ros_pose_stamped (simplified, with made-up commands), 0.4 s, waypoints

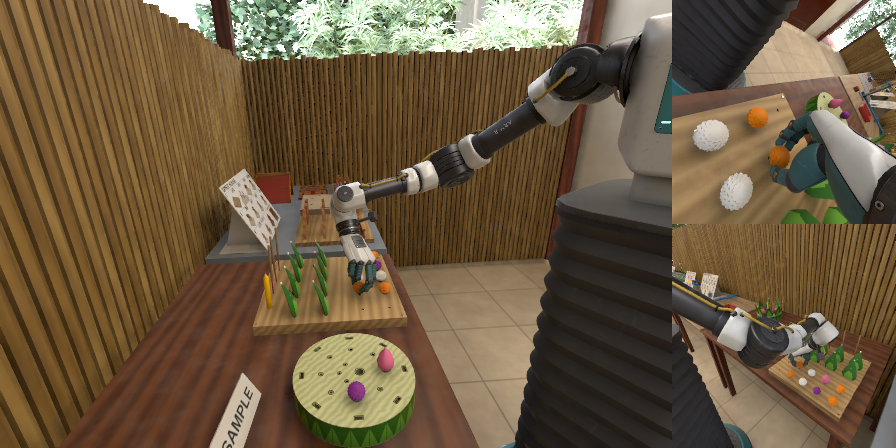R 331 -505 33, 18 0 -98, -1 100 0, 27, tips 15 24 124, 24 66 126, 6 68 125, -10 40 62, -21 40 56. Base. Camera 788 150 493, -48 -81 -33, -85 52 -4
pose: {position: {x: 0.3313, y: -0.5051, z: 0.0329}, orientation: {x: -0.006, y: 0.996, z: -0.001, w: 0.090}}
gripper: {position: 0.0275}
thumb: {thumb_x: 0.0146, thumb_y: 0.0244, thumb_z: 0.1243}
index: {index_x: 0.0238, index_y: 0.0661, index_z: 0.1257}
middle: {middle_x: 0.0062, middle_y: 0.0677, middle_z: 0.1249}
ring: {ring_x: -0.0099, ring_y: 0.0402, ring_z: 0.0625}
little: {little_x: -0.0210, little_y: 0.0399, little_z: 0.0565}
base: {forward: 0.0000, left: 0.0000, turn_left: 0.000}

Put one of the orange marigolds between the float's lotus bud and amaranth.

pose: {position: {x: 0.3366, y: -0.4949, z: 0.0727}, orientation: {x: -0.006, y: 0.996, z: 0.000, w: 0.090}}
gripper: {position: 0.0128}
thumb: {thumb_x: 0.0158, thumb_y: 0.0364, thumb_z: 0.1216}
index: {index_x: 0.0229, index_y: 0.0581, index_z: 0.1239}
middle: {middle_x: 0.0055, middle_y: 0.0617, middle_z: 0.1232}
ring: {ring_x: -0.0099, ring_y: 0.0402, ring_z: 0.0598}
little: {little_x: -0.0208, little_y: 0.0396, little_z: 0.0531}
base: {forward: 0.0001, left: 0.0000, turn_left: 0.000}
